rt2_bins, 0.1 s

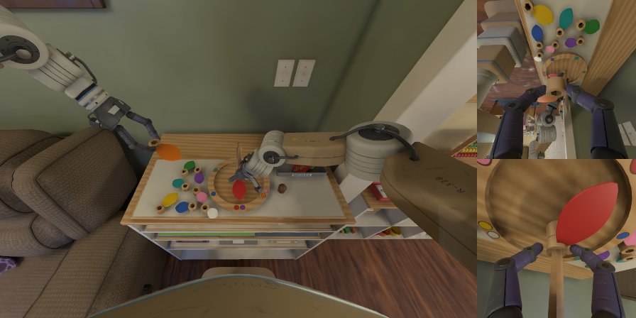R 490 1 71, 42 26 -87, -52 85 0, 43, tips 0 -30 146, 0 30 147. L 446 257 306, 0 -50 -87, 100 0 0, 25, tips 0 21 145, 0 -21 146. Base. Head 0 49. Camera 96 2 634, 66 0 -75, 0 -100 0

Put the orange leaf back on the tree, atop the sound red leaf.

0 127 127 131 128 128 128 167 128 128 128 128 128 128 129 123 128 128 128 128 235 128 128 128 128 128 128 128 128 128 128 128
